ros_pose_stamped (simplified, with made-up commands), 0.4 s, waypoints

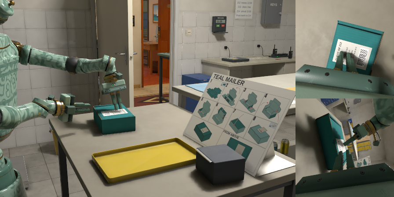R 516 -36 114, 76 63 -17, 17 6 98, 10. L 647 48 91, 24 -26 -93, -92 -37 -13, 10. Base. Camera 790 -1321 478, 0 97 -25, 100 0 0
right_pose: {position: {x: 0.5163, y: -0.0361, z: 0.1137}, orientation: {x: 0.347, y: 0.680, z: 0.593, w: 0.256}}
right_gripper: {position: 0.0101}
left_pose: {position: {x: 0.6468, y: 0.0482, z: 0.0910}, orientation: {x: 0.809, y: -0.560, z: 0.177, w: 0.041}}
left_gripper: {position: 0.0100}
base: {forward: 0.0000, left: 0.0000, turn_left: 0.000}

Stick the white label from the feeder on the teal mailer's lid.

right_pose: {position: {x: 0.5165, y: -0.0360, z: 0.1131}, orientation: {x: 0.347, y: 0.680, z: 0.593, w: 0.255}}
left_pose: {position: {x: 0.6386, y: 0.0452, z: 0.0894}, orientation: {x: 0.809, y: -0.560, z: 0.176, w: 0.042}}
left_gripper: {position: 0.0105}
base: {forward: -0.0001, left: 0.0002, turn_left: 0.000}
